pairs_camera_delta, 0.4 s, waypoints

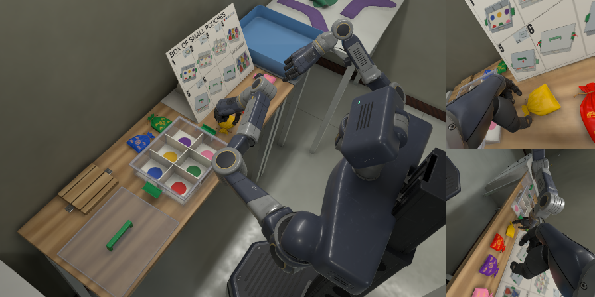R 243 -270 1351, -46 25 85, -62 59 -51, 25, tips 15 19 124, 15 74 125, 6 44 74, -10 40 66, -22 39 60. L 11 -107 1384, -8 60 79, 97 24 -9, 32, tips 15 -14 124, 15 -79 126, 6 -43 74, -10 -40 66, -21 -39 60. Base. Camera 1086, 9 -60 -79

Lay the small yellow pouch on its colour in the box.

R: position x=+0 y=+0 z=+0 grip=-1 thumb thumb_x=+0 thumb_y=+0 thumb_z=+0 index index_x=+0 index_y=+0 index_z=+0 middle middle_x=+0 middle_y=+0 middle_z=+0 little little_x=+0 little_y=+0 little_z=+0 | L: position x=-4 y=+23 z=+28 rotation rx=+0.0 ry=+0.0 rz=+0.2 grip=-1 thumb thumb_x=+0 thumb_y=+0 thumb_z=+0 index index_x=+0 index_y=-1 index_z=+0 middle middle_x=+0 middle_y=+0 middle_z=-1 ring ring_x=+0 ring_y=+0 ring_z=+0 little little_x=+1 little_y=+0 little_z=-1 | base forward=+0 left=+0 turn_left=+0.0
